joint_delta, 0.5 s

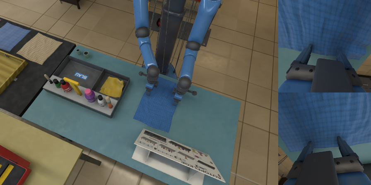R joints -34 19 76 0 -95 -55, 470 48 834, 0 0 -100, 100 -1 0, 82. L joints 5 6 93 0 -99 -95, 473 247 834, 0 0 -100, -100 1 0, 82. Torso joints 737. Base. Camera 1045 172 1911, -43 -16 -89, -38 92 2

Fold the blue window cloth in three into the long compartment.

R506497505509504495470 L507501499511500495480 B500500500
